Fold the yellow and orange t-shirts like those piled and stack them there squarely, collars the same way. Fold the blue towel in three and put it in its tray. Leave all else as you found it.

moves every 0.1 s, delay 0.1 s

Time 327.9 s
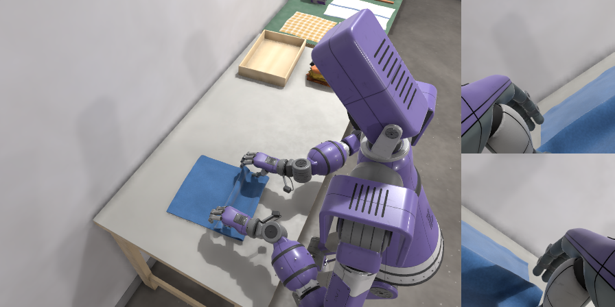C552 R520762437447581525427441535049t515515624i521579626m504579626r487580622e631728451 L493760383449582525574557464038t515480624i521426625m504427626r487427621e567732293

R498494494500495500500 L498483503496503493500
R497496491500495500500 L495490505495506492500
R495498488500495500500 L491494510495508491500
R493498485500494500500 L486496515495510491500e457490505
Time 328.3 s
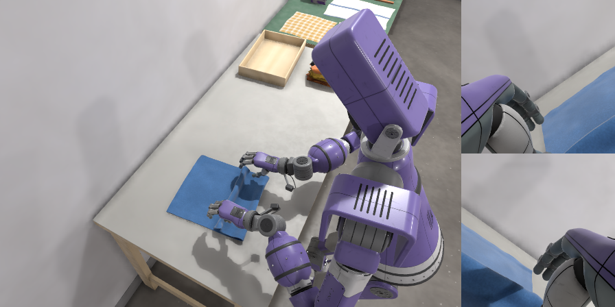C552 R518760433445581521425441529051t515514624i521580626m504580626r487581622e630727452 L491754385461590522577545454038t515480624i521426625m504427626r487427621e555730293

R492498484500494500500 L483497519494510491500e455489511
R492499483500494500500 L482497522494510491500
R492500483500494500500 L482498524495510491500
R492500484500494500500e490501500 L484499523495509492500
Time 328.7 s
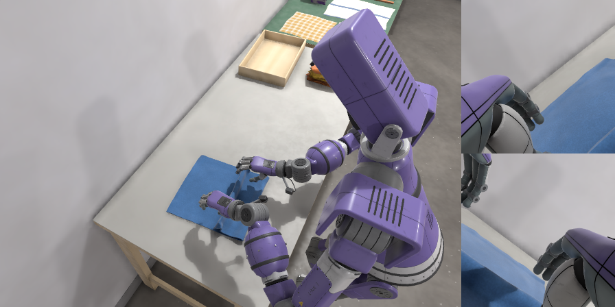C552 R515760427444581517422441523051t515514624i521580626m504580626r487581622e626728451 L485753393474595519574532441038t515480624i521426625m504427626r487427621e537725299

R492500484500495500500e489502500 L485500524495509494500
R492500484499496500500 L486501526495509495500
R492501484499496500500 L488504527495509495500
R492500483500496500500 L487504529496509496500
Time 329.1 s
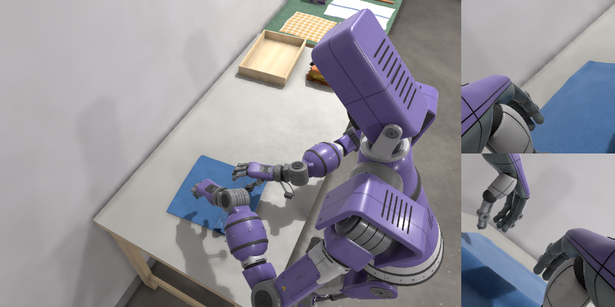C552 R512760420443581513421441518051t515514624i521580626m504580626r487581622e622730450 L479754404485598514568520430038t515480624i521426625m504427626r487427621e526722311

R492501484500496500500 L488507529496509496500
R492501485500496500500 L489509529495509496500
R493502487500496500500 L491510527495509496500
R494502489500496500500 L492511524496508496500
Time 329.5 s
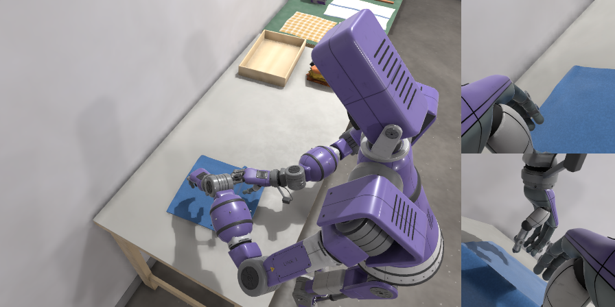C552 R508760412442581509420441513051t515514624i521580626m504580626r487581622e618731447 L475758416493600507558510419038t515480624i521426625m504427626r487427621e519717325

R496502491500496500500 L494513520496507497500
R497504493 L495515516497506497500
R497506495 L496518512498504498500
R498507496 L497520509498503499500
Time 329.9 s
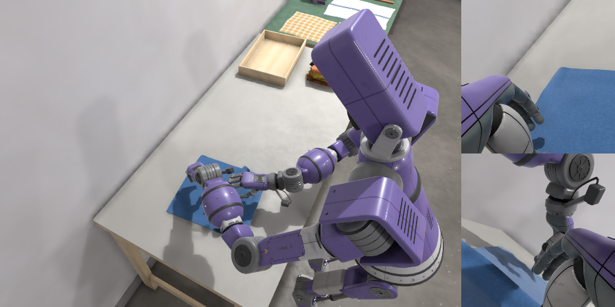C552 R506762409442581507420441509051t515514624i521580626m504580626r487581622e616732446 L473764424499600502550502414038t515480624i521426625m504427626r487427621e516715336

R499506498 L499517506
R499504500 L499512504499501500500
hold
R500501500 L500503500
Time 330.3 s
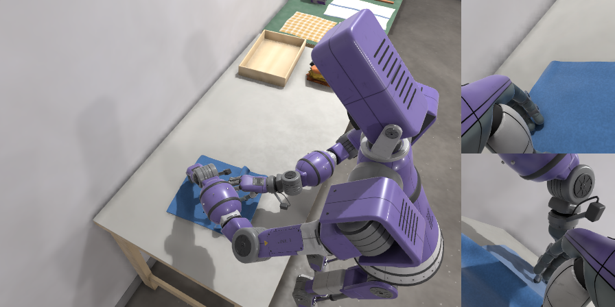C552 R506764408442581507420441509051t515514624i521580626m504580626r487581622e616733445 L472770427500600500548500412038t515480624i521427625m504428625r487427621e517714340

Re498498504 Li500500501
Lm500498500
hold
R500501500 Lt500499500
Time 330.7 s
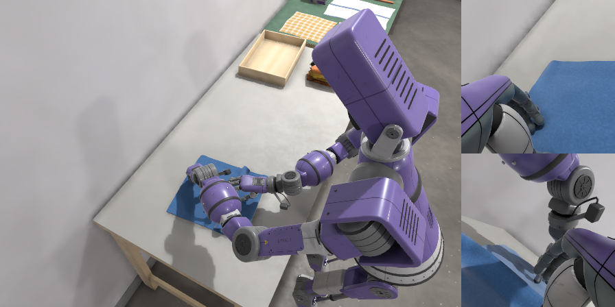C552 R506764408442581507420441509051t515514624i521580626m504580626r487581622e616732446 L472770427499600500548500412038t515480624i521428626m504428625r487427621e517714340

R500501500 Lm500498501
R500502500
Li501499500
R500501500
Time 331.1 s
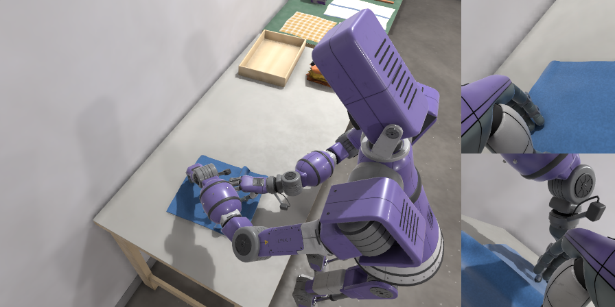C552 R506764408442581507420441509051t515514624i521580626m504580626r487581622e616732445 L472770427499600500548501412038t515480624i521428626m504427625r487427621e517714340

R502501499t501499500 Li501498500
R503501498t501498500
R504500498 Li500498500
R504500498
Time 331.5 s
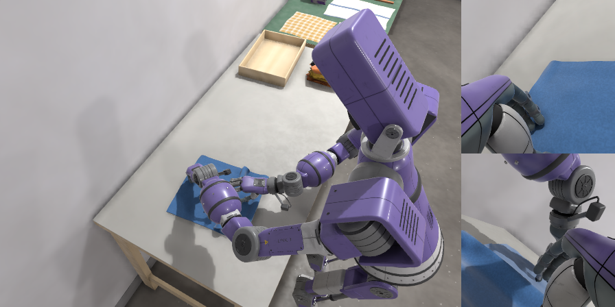C552 R507764407442581507420441509050t515515624i521580626m504580626r487581622e617732445 L472770427499600500548501412038t515480624i522427625m504427625r487427621e517714340

R504501499t500497500
R504500499
R504500498 Lt500499500
R504500498t500497500
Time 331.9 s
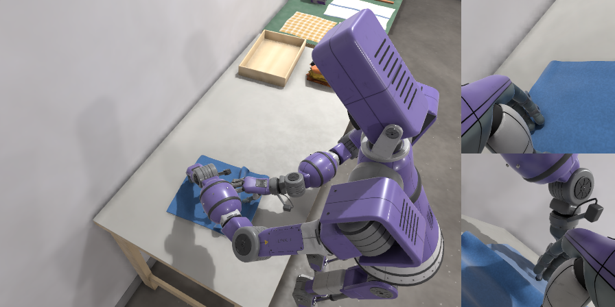C552 R509764407442581507420441509051t515514624i521580626m504580626r487581622e618732445 L472770427499600500548500412038t515480625i521427625m504427625r487427621e517714340

R504500498t500497500
R504501499 Li499499501
R504501499 Lt500498500
R503500498 Lt500498499i499499500m499499501
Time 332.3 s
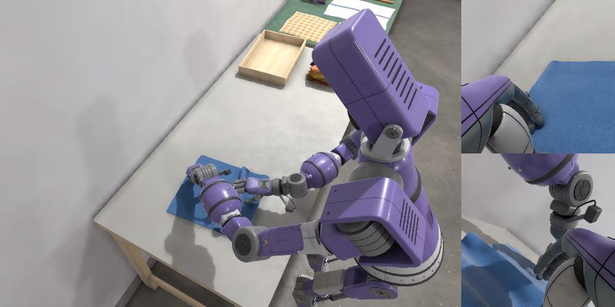C552 R511765406441581507420441509051t515514624i521580626m504580626r487581622e620733444 L472770427499600500548501412038t515480625i521427626m504427625r487427621e517714340

R504500498t500496501
R504501498 L500503499
R504501498 Lt500499500i500499500
R503500498t500496500
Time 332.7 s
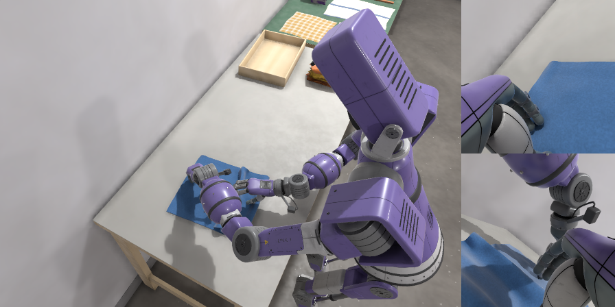C552 R513765405442581507420441509051t514514625i521580626m504580626r487581622e621733444 L472770427499600500548501412037t515479624i520427625m503427625r487427621e517714340

R502500499 Li501499500m500498500
hold
Lm501498500
Rt501496500 Lm501498501
R500500500 L500502499t499500500
R500496501t501496500 L501498500i500499501
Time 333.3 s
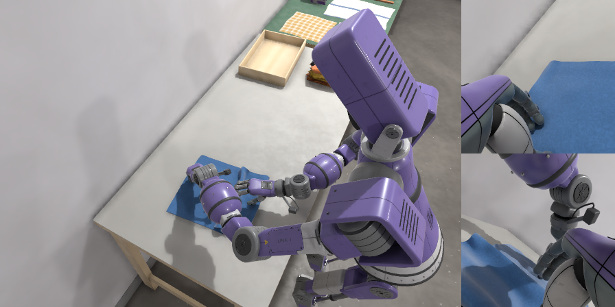C552 R513764405442581507420441509052t515513625i521580626m504580626r487581622e622733444 L472770427500600500548500412037t515479624i521427625m504427625r487427621e517714340

R501492503t501496499 L501495501m500499501
R501490506t501497499 L502492505
R501491510t500501500 L504491509i500501500m500501500
R502494517t500503501 L508493513t500501500
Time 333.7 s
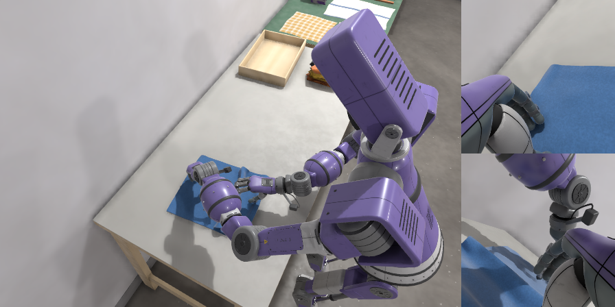C552 R513760408442581507420441509054t516510624i521580626m504580626r487581622e622731447 L473767430500600500548500412038t515479624i521426626m504426626r487427621e517714341

R503497523 L511497517m500501499
R503498527t500502500e506487522 L513499520
R503499528 L513499521
R503500529 L513500521
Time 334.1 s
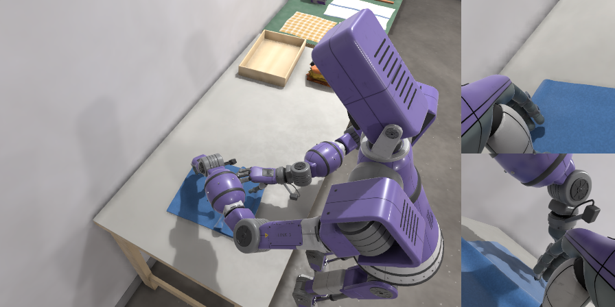C552 R515760418442581507420441509052t516513625i521580626m504580626r487581622e625726455 L478766437500600500548500412038t515479624i521426626m504427625r487427621e519713347

R503500528 L513501520
R503501526 L513501519
R503503526 L512502518
R502505520 L509505515
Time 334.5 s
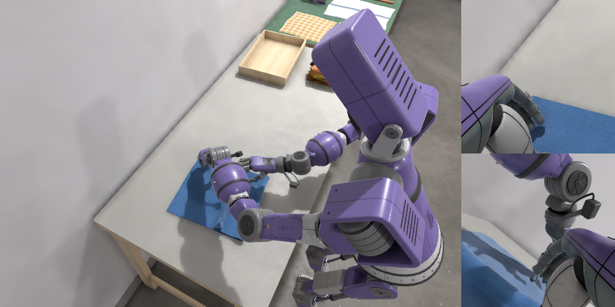C552 R516760430442581507420441509052t516513625i521580626m504580626r487581622e629721461 L484766445500600500548500412038t515480624i521426626m504427625r487427621e522713354

R501507514 L506508511
R501509508 L503509506
R501509504 L502509503
R500506501500499500500 L501506501
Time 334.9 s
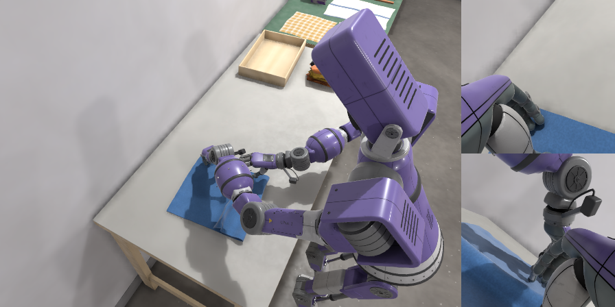C552 R517764434442581507420441509052t516513625i521580626m504580626r487581622e630721461 L486770449500600500548500412038t514480624i521427626m504427625r487427621e524713358

hold
Rt499500500 Li500500499
Lt501500501m499500501
hold
R500501500
R500502500 L500503499
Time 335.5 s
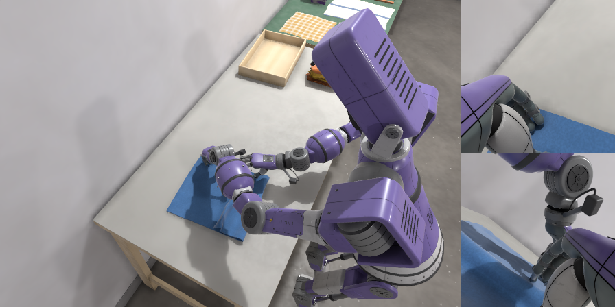C552 R517764434442581506420441509051t515514624i521580626m504580626r487581622e630721461 L486770449500600500548500412037t514480625i521427625m504428625r487427621e524713358

R502502499 Li500499501m500499500
R504501499
R504500498e502498502
R504500498t500498500 Lt502499499
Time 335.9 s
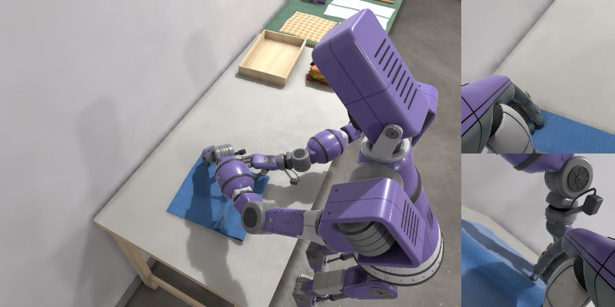C552 R518765433442581506420441509050t515515624i521580626m504580626r487581622e631721461 L486770449500600500548500412038t514480625i521427625m504427625r487427621e524713358

R504500498
R504501498t500497500
R504500498 Lm500498501
R504500498t501497500
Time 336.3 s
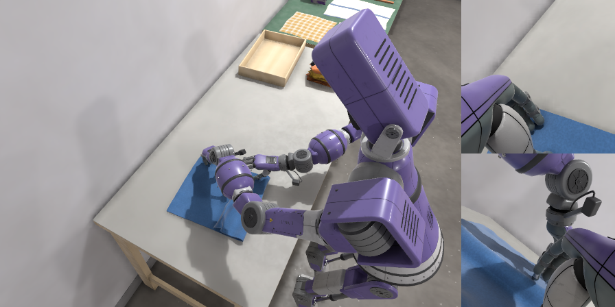C552 R520764432441581506420441508051t514514624i521580626m504580626r487581622e633721461 L486770449500600500548501412037t516479624i521427625m504427625r487427621e524713358

R504501498t501497500
R504501498t501497500
R505500498 Lt500500501
R505500498 Lm501498501
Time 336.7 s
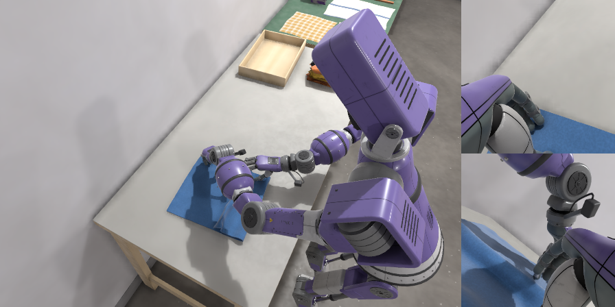C552 R522765432442581506420441509051t515514624i521580626m504580626r487581622e634720460 L486770449500600500548501412037t516479624i521427625m504427625r487427621e524713358

R504500498 Lt499500501i501498500
R504501498t500497500
R504501498 Lt499501500
R504500498 Li500499500
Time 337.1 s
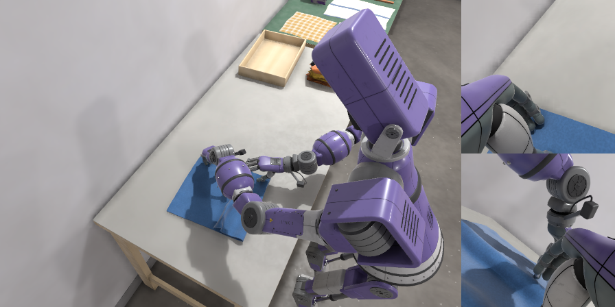C552 R524765431441581506420441509051t515514624i521580626m504580626r487581622e636720460 L486770449500600500548500412037t516479625i522427625m505427625r487427621e524713358

R504500498 Lm499498500
R504501498
R503501499t501497501
R501500500
